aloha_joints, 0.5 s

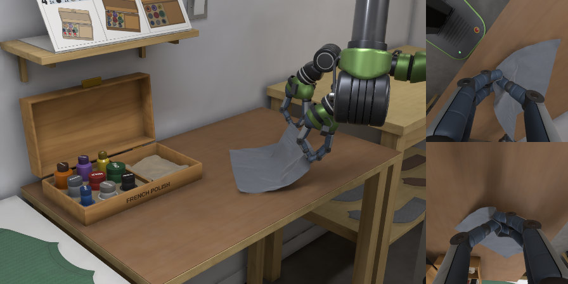R joints -26 -4 95 -1 -48 -164, 467 -13 917, 0 17 -98, -97 -24 -4, 0, tips 0 -4 141, 12 3 143, -12 8 145. L joints -56 -29 113 -49 -87 -80, 276 124 917, 16 5 -99, 76 62 16, 0, tips 0 7 143, 12 0 145, -12 0 145. Torso joints 802. Base. Camera -577 1216 1527, 70 -60 -39, -65 -76 1
[-0.976, -0.512, 1.980, -0.863, -1.523, -1.393, 0.00, 0.000, 0.007, 0.143, 0.012, 0.000, 0.145, -0.012, 0.000, 0.145, -0.448, -0.076, 1.661, -0.017, -0.830, -2.869, 0.00, 0.000, -0.004, 0.141, 0.012, 0.003, 0.143, -0.012, 0.008, 0.145, 0.802, 0.000, 0.000, 0.000]

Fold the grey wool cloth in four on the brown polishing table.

[-0.751, -0.546, 2.003, -0.829, -1.345, -1.518, 0.00, 0.000, -0.018, 0.127, 0.012, 0.019, 0.133, -0.012, 0.019, 0.134, -0.493, 0.024, 1.556, -0.060, -0.860, -2.835, 0.00, 0.000, 0.014, 0.130, 0.012, -0.010, 0.136, -0.012, -0.011, 0.135, 0.802, 0.000, 0.000, 0.000]
